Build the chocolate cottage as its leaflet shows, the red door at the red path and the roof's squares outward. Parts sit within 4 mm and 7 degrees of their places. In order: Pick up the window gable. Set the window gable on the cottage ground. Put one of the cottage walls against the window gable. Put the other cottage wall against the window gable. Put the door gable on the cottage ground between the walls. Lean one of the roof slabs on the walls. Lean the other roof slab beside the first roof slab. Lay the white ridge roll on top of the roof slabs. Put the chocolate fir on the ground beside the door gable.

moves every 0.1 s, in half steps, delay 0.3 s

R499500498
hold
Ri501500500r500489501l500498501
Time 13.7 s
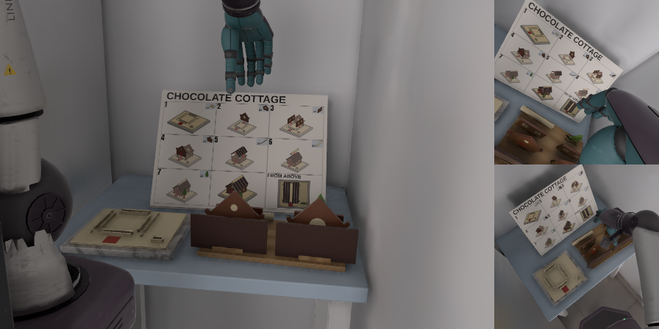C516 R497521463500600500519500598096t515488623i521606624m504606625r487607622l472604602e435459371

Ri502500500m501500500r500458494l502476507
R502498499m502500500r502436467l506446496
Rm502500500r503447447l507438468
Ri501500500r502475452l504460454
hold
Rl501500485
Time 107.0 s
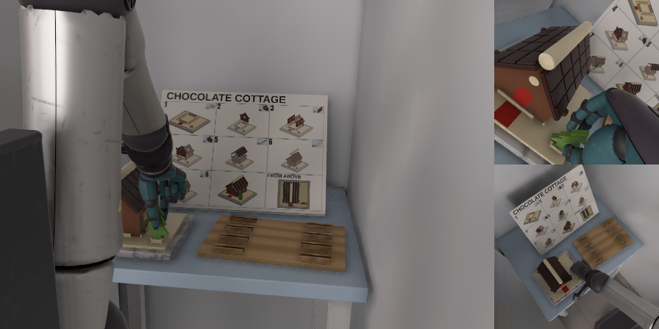C516 R459587464502600502503497600021t515529624i524565625m506565625r490541559l478541553e464489360

R500478500r500500502l501499503
R502460499r500500502l501500504
R504446494r500500502l500500502
R512436486r500500502l500500501
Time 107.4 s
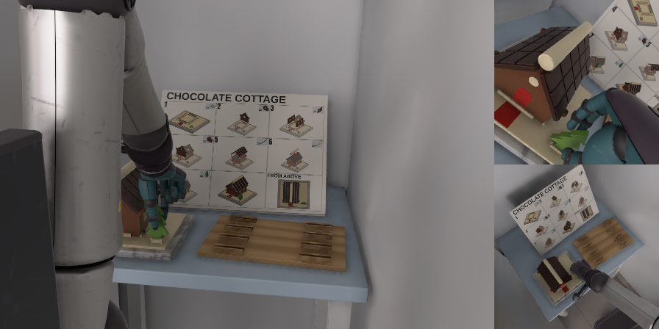C516 R459587464502600503503497600022t515528624i524565626m506565625r490541563l478539556e464489360

R520434476t500493500i500507500m500507500
R535438461t500481500i500519500m500519500
R546442450
R552448443e436508443
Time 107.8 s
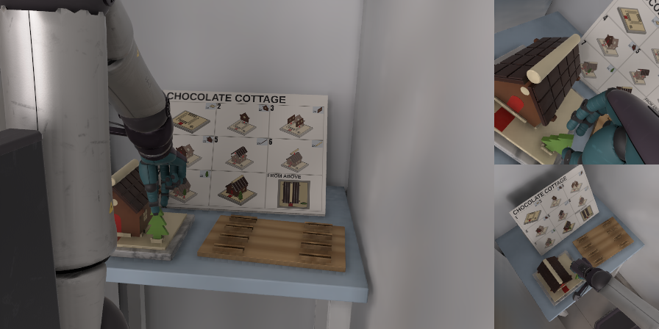C516 R461577462502600503503497600024t515527624i524566626m506567625r490541566l479539559e459488353

R550456444
R541466454
R528478468
R516488482
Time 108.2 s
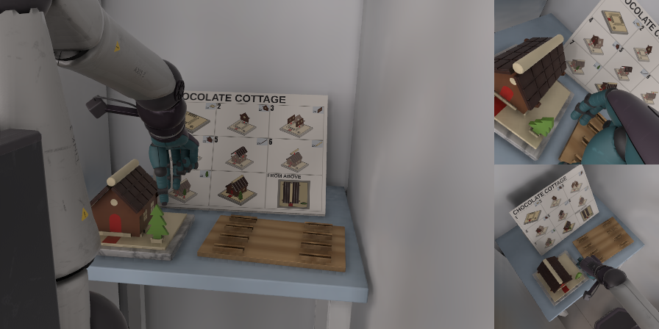C516 R467569455502600503503497600059t515510624i524583626m506584625r490541566l479539559e452489346

R509494492
hold
hold
hold
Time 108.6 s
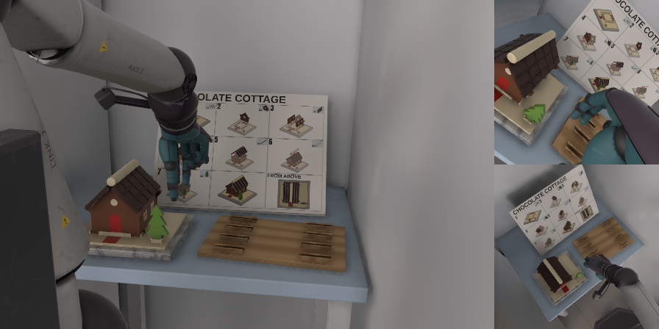C516 R472565450502600503503497600060t515509624i524584626m506584625r490541566l479539559e446490340

hold
hold
hold
hold
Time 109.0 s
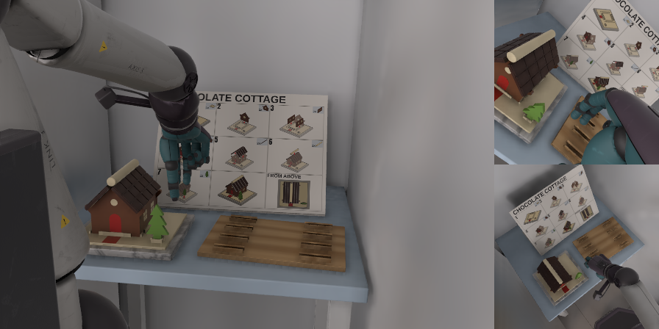C516 R472565450502600503503497600060t515509624i524584626m506584625r490541566l479539559e446490340

hold
hold
hold
hold
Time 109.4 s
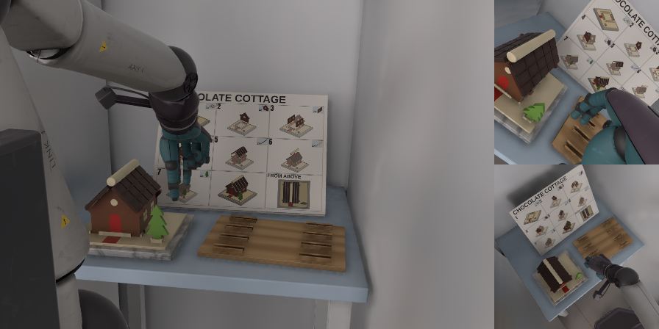C516 R472565450502600503503497600060t515509624i524584626m506584625r490541566l479539559e446490341

done
